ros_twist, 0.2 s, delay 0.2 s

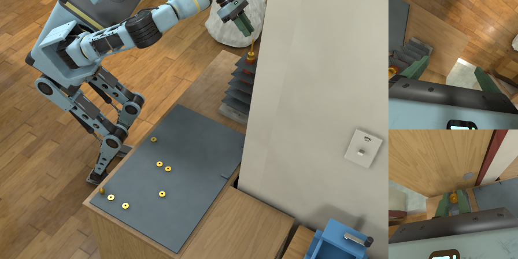R 673 -56 1142, 70 -23 -68, -31 -95 0, 20. L 566 162 1130, 0 0 -100, 0 100 0, 110. Base. Camera 854 -1401 2143, -17 64 -75, 96 29 2

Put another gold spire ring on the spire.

right_twist: {linear: {x: 0.032, y: -0.014, z: -0.004}, angular: {x: 0.00, y: 0.00, z: 0.00}}
right_gripper: {position: 0.012}
left_twist: {linear: {x: 0.000, y: 0.000, z: 0.000}, angular: {x: 0.00, y: 0.00, z: 0.00}}
left_gripper: {position: 0.110}
cmd_vel: {linear: {x: 0.000, y: 0.000}, angular: {z: 0.00}}
